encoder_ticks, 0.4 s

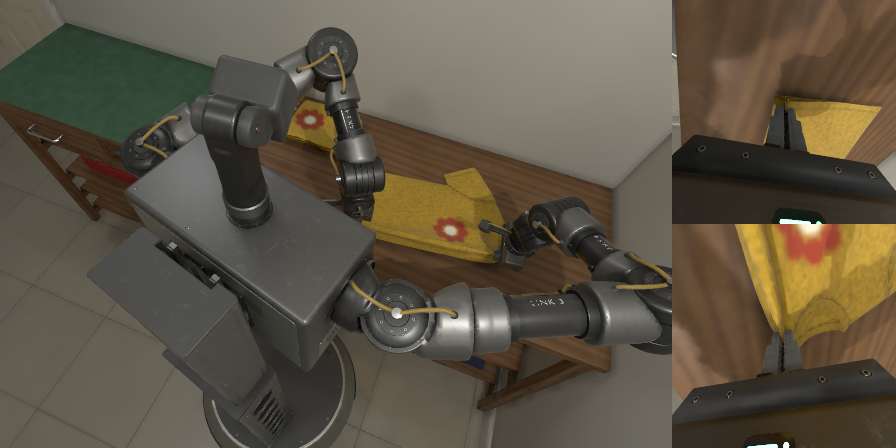R joints 105 57 -123 112 -56 -7 -150, 507 -378 43, 23 9 -97, 90 37 25, 4. L joints 107 -18 -115 118 -69 -6 156, 361 -19 43, 23 9 -97, 90 36 25, 3. Torso joints 698. Base. Camera -163 -285 942, 46 28 -84, 58 -81 4
3247,2697,645,3327,1414,1965,339,4,3262,1838,738,3392,1265,1983,3818,3,698,0,0,2048

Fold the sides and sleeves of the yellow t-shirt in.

3222,2752,637,3372,1456,1910,310,1,3213,1782,743,3390,1200,1948,3884,1,698,0,0,2048
